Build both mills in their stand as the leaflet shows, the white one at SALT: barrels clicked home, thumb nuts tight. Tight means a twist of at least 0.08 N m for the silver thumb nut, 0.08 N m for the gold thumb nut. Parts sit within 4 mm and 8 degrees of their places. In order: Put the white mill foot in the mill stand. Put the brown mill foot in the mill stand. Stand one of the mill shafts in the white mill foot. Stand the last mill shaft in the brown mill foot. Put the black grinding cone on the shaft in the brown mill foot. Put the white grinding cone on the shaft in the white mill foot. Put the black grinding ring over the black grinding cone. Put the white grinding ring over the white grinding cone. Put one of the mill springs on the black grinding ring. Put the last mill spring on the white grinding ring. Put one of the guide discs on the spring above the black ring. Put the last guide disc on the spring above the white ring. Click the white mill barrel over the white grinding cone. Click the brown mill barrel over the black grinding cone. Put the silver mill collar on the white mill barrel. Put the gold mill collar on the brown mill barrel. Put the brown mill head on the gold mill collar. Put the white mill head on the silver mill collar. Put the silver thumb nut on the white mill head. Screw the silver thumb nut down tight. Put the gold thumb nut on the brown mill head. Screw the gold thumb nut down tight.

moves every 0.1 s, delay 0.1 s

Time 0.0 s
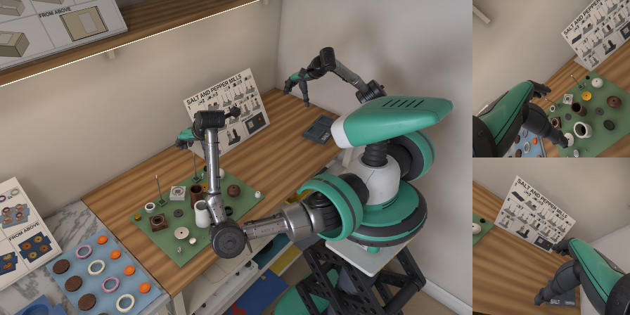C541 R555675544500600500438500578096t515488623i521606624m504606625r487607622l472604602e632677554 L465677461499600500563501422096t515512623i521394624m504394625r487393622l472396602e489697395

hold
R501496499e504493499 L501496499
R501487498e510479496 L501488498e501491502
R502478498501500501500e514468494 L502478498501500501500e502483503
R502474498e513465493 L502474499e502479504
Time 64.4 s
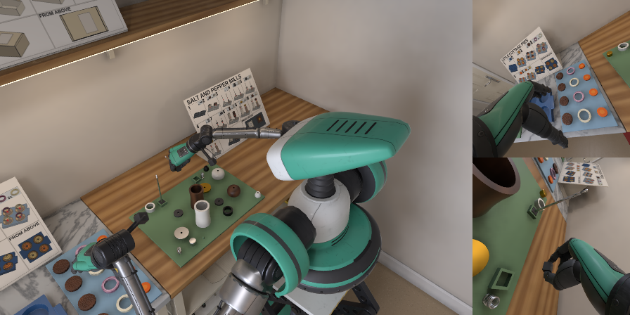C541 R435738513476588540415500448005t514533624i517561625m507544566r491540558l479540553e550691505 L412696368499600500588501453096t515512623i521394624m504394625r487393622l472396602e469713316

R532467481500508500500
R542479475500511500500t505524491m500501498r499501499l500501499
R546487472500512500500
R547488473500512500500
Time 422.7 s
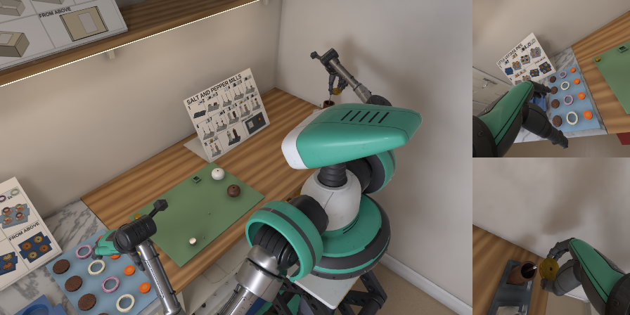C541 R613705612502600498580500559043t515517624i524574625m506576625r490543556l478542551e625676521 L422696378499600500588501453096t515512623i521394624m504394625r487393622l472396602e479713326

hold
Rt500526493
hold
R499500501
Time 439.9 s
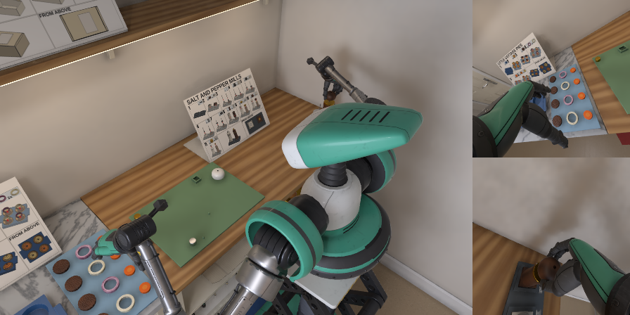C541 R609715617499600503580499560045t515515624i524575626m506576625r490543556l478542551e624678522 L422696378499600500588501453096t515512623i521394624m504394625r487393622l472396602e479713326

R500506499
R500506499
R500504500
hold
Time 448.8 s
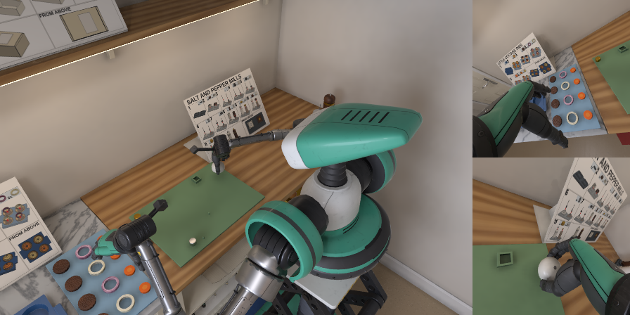C541 R476740516499600500488500599045t515515624i524574625m506576625r490540559l479540554e561695515 L422696378499600500588501453096t515512623i521394624m504394625r487393622l472396602e479713326

hold
R507494507500498500500m500484495r500501499l500501498
R515488516500494500500
R525482527500490500500e535488520
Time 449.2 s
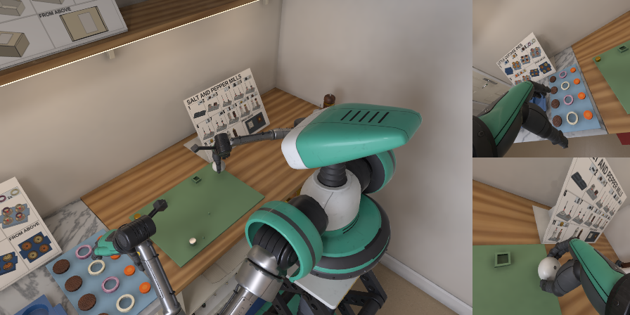C541 R477738518500600500486500599045t515515624i524574625m506576625r490542557l478541551e563695515 L422696378499600500588501453096t515512623i521394624m504394625r487393622l472396602e479713326

R531479533500488500500r499501499e544485521
R535476537500487500500
R535475537499486500500
R535476536499486500500
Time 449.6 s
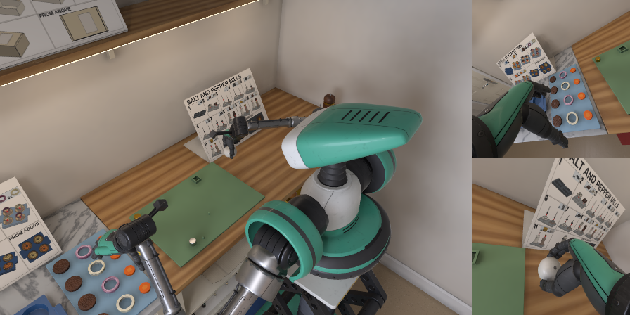C541 R490729532499600500469500595045t515515624i524574625m506576625r490543556l478542551e580690524 L422696378499600500588501453096t515512623i521394624m504394625r487393622l472396602e479713326

R535476536500486500500
R536477536500486500500
R537478535500486500500
R539480534500486500500e545486496
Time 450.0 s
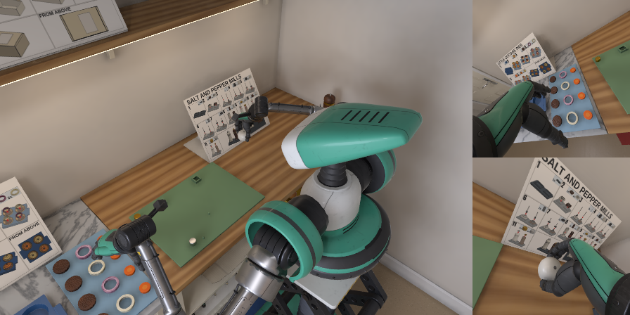C541 R503721545499600500452500588045t515515624i524574625m506576625r490543556l478542551e601685526 L422696378499600500588501453096t515512623i521394624m504394625r487393622l472396602e479713326

R540481534500486500500
R542482533499485500500
R543483532499485500500
R544486531500485500500
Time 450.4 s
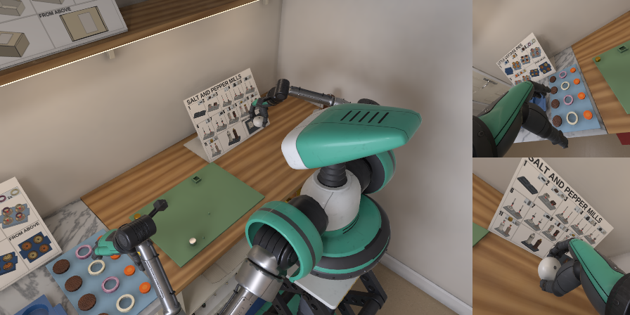C541 R522712561500600499432500574045t515515624i524574625m506576625r490543556l478542551e619681524 L422696378499600500588501453096t515512623i521394624m504394625r487393622l472396602e479713326

R545488530500485500500
R546489529500485500500
R547490529500484500500
R548492528500484500500
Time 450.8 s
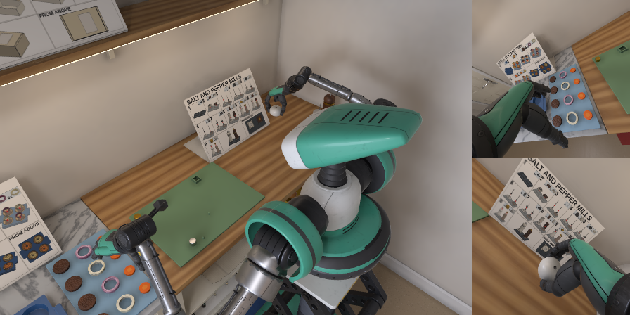C541 R539707572499600499420500560045t515515624i524574625m506576625r490543556l478542551e631678519 L422696378499600500588501453096t515512623i521394624m504394625r487393622l472396602e479713326

R548493526500484500500
R549495525500485500500
R550496524500485500500
R551498523500484499500
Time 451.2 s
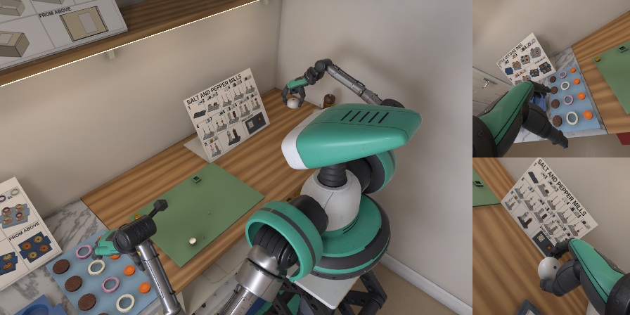C541 R562704585499600499407499538045t515515624i524574625m506576625r490543556l478542551e636676516 L422696378499600500588501453096t515512623i521394624m504394625r487393622l472396602e479713326

R550499521500484499500
R550500521500485500500
R548499520500486500500e482497511
R538499516500488499500
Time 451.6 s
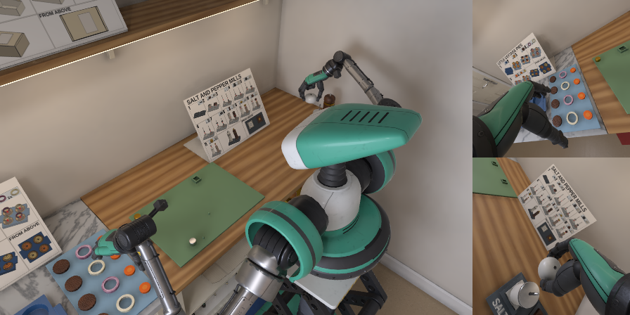C541 R583704594499600499401499516045t515515624i524574625m506576625r490543556l478542551e634677517 L422696378499600500588501453096t515512623i521394624m504394625r487393622l472396602e479713326

R525499511500491499500
R512500505
R504500501
hold
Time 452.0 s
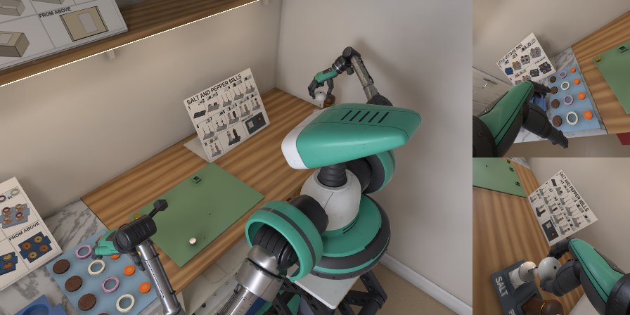C541 R592704598499600499400499506045t515515624i524574625m506576625r490543556l478542551e626675521 L422696378499600500588501453096t515512623i521394624m504394625r487393622l472396602e479713326

hold
hold
hold
R500500496
R500501492
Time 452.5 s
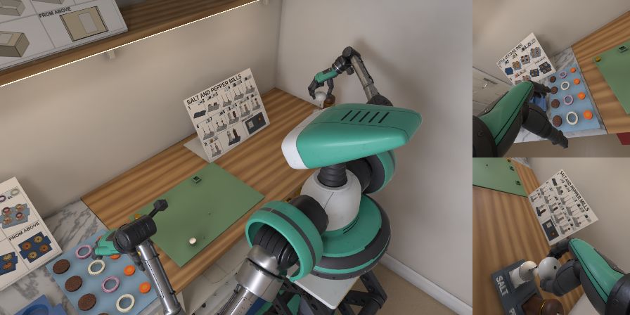C541 R592704598500600499400500506045t515515624i524574625m506576625r490543556l478542551e626675521 L422696378499600500588501453096t515512623i521394624m504394625r487393622l472396602e479713326

R500501490
R500502490
R501502490500500500500
R500502490
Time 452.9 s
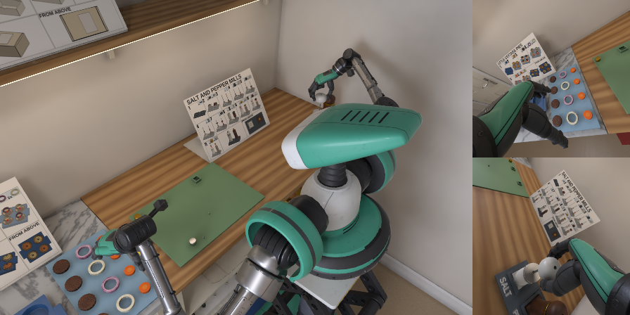C541 R592705594500600499400500506045t515515624i524574625m506576625r490543556l478542551e632676518 L422696378499600500588501453096t515512623i521394624m504394625r487393622l472396602e479713326

R500503493
R500504498500500500500
R500506500
R500508500
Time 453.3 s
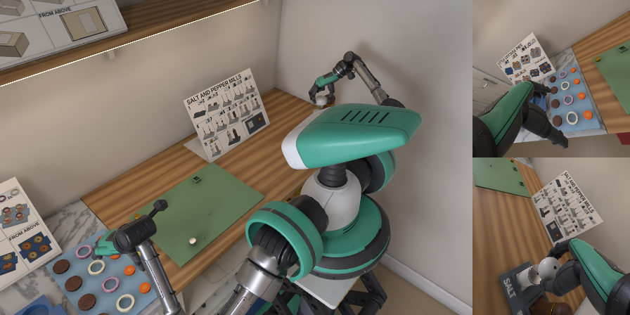C541 R593706592500600500400500506045t515515624i524574625m506576625r490543556l478542551e636676516 L422696378499600500588501453096t515512623i521394624m504394625r487393622l472396602e479713326

R500511500
R500515500
R500516500
R501516500
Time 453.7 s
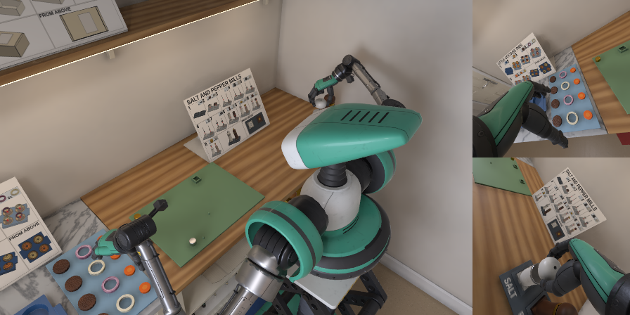C541 R592711592500600499400500506045t515515624i524574625m506576625r490543556l478542551e637676515 L422696378499600500588501453096t515512623i521394624m504394625r487393622l472396602e479713326

R501512500
R500509499
R500507500
R500506500
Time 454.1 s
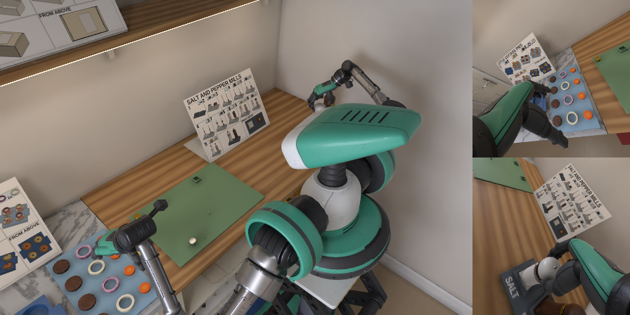C541 R592717592500600499400500506045t515515624i524574625m506576625r490543556l478542551e638677515 L422696378499600500588501453096t515512623i521394624m504394625r487393622l472396602e479713326

R500504500
hold
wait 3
Rt500515498i499493499m501492498
Rt499500500i500499500m500499500
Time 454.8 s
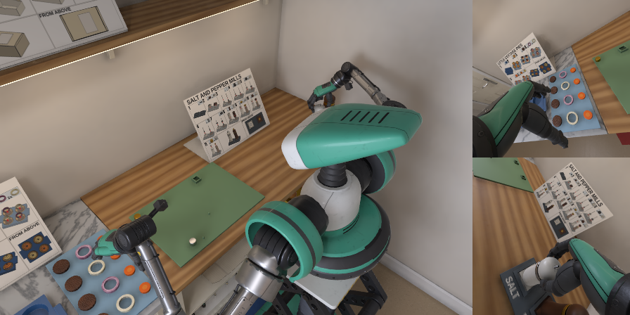C541 R592718592500600500400500506045t515515624i524574625m506576625r490543556l478542551e638677515 L422696378499600500588501453096t515512623i521394624m504394625r487393622l472396602e479713326

Rt500499500i500501500m500501500
Rt500499500i500502500m500502500
Rt500499500i500503500m500502500
Rt500498500i500503500m500503500
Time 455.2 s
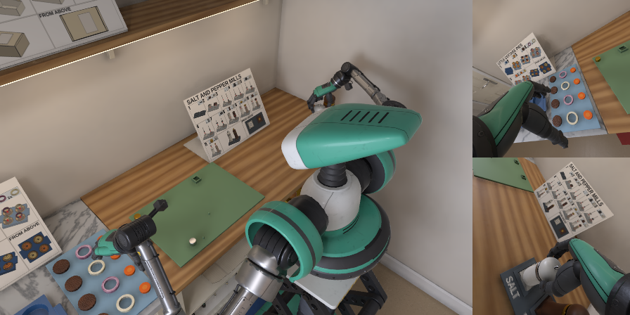C541 R592718592500600500400500506050t515512625i524576626m506578626r490543556l478542551e638677515 L422696378499600500588501453096t515512623i521394624m504394625r487393622l472396602e479713326

Rt500494500i500509500m500507500r500500503l500499503
Rt500492500i500511500m500510500r500499504
Rt500495500r500498507l501498506
Rl500499503
Rr500500503
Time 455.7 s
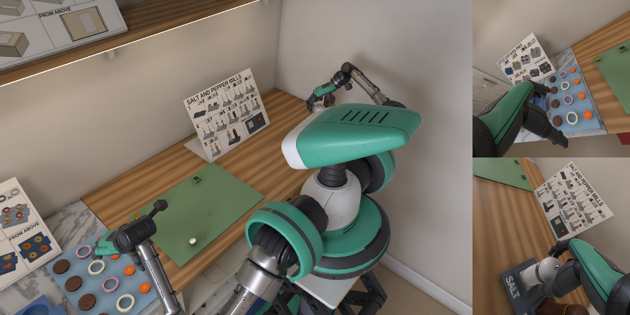C541 R592719592500600500400500506067t515505625i524587626m506587626r490541560l478540554e638677515 L422696378499600500588501453096t515512623i521394624m504394625r487393622l472396602e479713326

Rr500500502l500500502
R500493499r500500502
R500482499
R494472495500498500500r500500502l501500501
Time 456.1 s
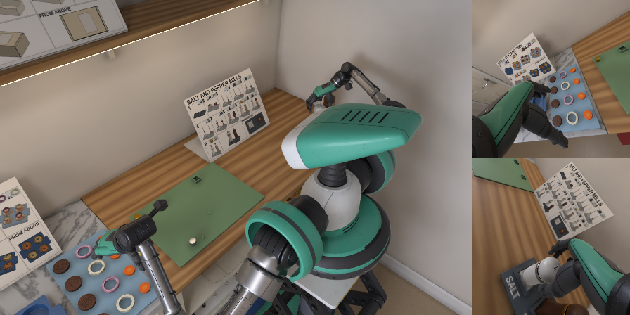C541 R592718592500600500400500506068t515505625i524588626m506589626r490541564l478540558e638677515 L422696378499600500588501453096t515512623i521394624m504394625r487393622l472396602e479713326

R483467486500495500500l501500501
R472474476500491500500
R465490468500488500500l500499501
R460503463500487500500
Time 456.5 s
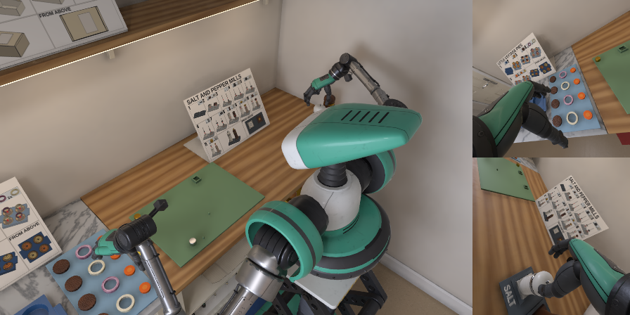C541 R586706586500600500400500499068t515505625i524588626m506589626r490541566l479540559e638676514 L422696378499600500588501453096t515512623i521394624m504394625r487393622l472396602e479713326

R458508462500487500500
R458509462499487500500
R458509463499487501500
R458508463499487501500
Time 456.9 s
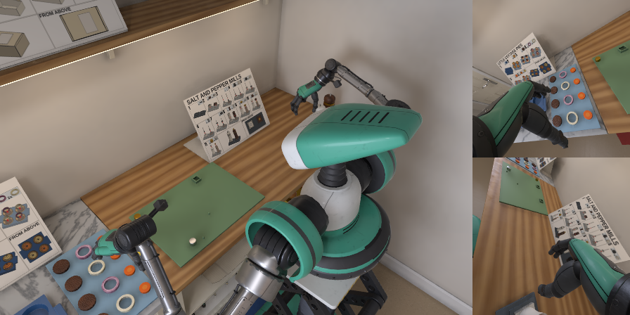C541 R569708571501600500402501480068t515505625i524588626m506589626r490541566l478539560e640676513 L422696378499600500588501453096t515512623i521394624m504394625r487393622l472396602e479713326

R458508463499487501500
R458508462500487500500
R459508462500487500500e486504509
R459508462500487501500
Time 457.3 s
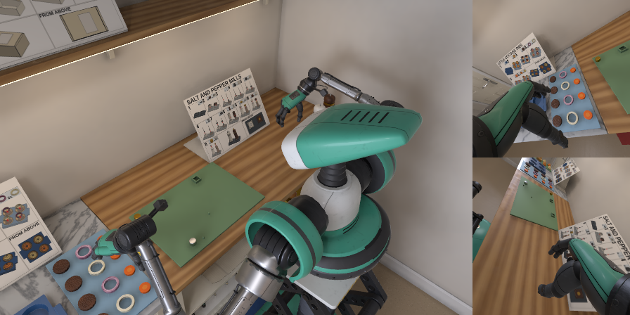C541 R551712555501600500408501462068t515505625i524588626m506589626r490541566l478539560e636678516 L422696378499600500588501453096t515512623i521394624m504394625r487393622l472396602e479713326

R460508462499488501500
R461509460499489500500
R461509460500489500500
R461509459500490501500
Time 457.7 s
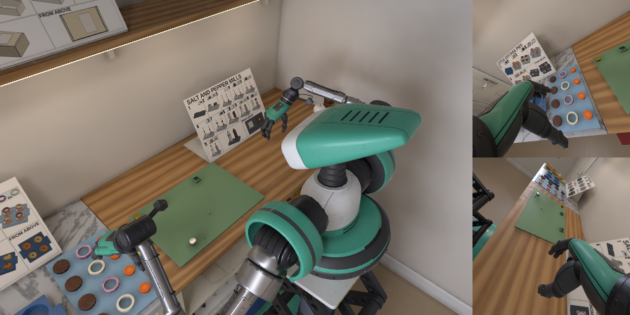C541 R535715538501600500416501446068t515505625i524588626m506589626r490541566l478539560e627680520 L422696378499600500588501453096t515512623i521394624m504394625r487393622l472396602e479713326

R462509459500491501500e472507509
R464509458500491500500e470506508
R464508458500491501500e468507507
R465509457500492501500e468510505
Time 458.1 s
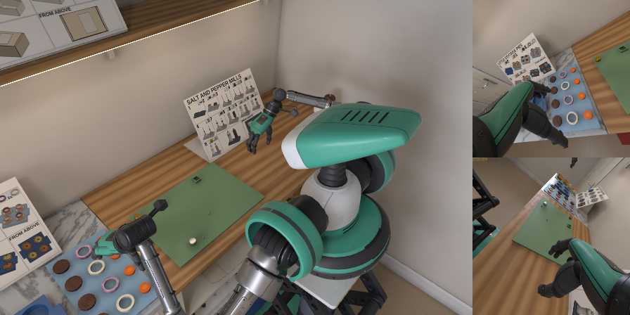C541 R519719521501600500424501435068t515505625i524588626m506589626r490541566l478539560e615684524 L422696378499600500588501453096t515512623i521394624m504394625r487393622l472396602e479713326

R466509456500493501500e465509504
R466509455499494500500e464508502
R467510455499495500500e463507500
R468510455500495501500
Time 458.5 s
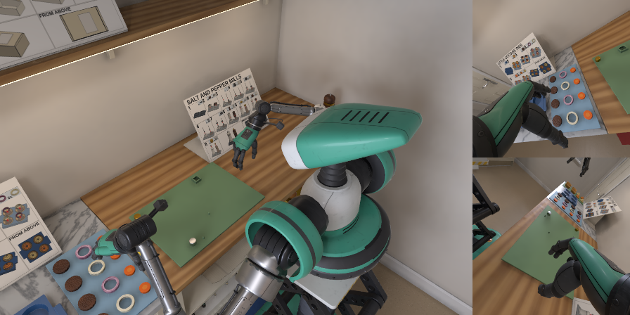C541 R504723502501600500432500427068t515505625i524588626m506589626r490541566l478539560e600688526 L422696378499600500588501453096t515512623i521394624m504394625r487393622l472396602e479713326

R469510455500496501500
R470510454500497501500
R470511453500497501500
R471511453500497501500e460504489
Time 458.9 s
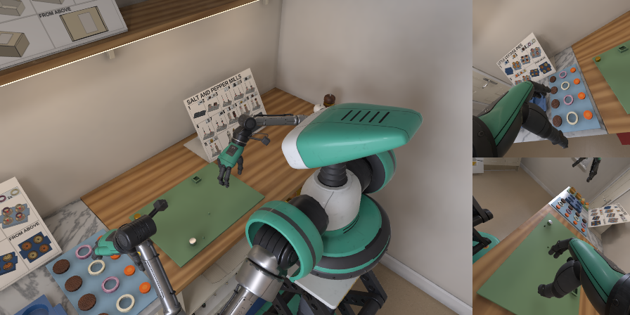C541 R491728483501600500436500423068t515505625i524588626m506589626r490541566l478539560e583691524 L422696378499600500588501453096t515512623i521394624m504394625r487393622l472396602e479713326

R471510453500497500500e460502486
R471510453500498501500e460503483
R471509453500498501500
R471510453500498501500
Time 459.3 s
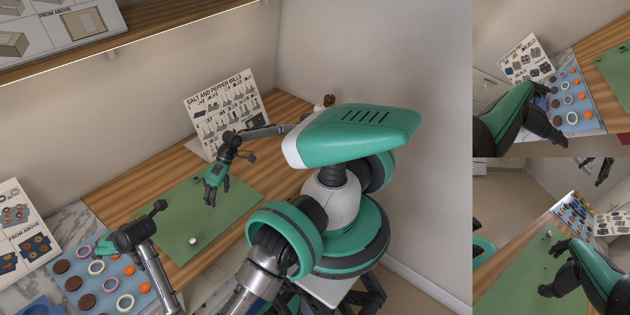C541 R478732463501600500440500420068t515505625i524588626m506589626r490541566l478539560e566692518 L422696378499600500588501453096t515512623i521394624m504394625r487393622l472396602e479713326

R471510453500497501500
R471511453500497501500
R471510454500498501500e465501467
R475508460500498501500e471499470
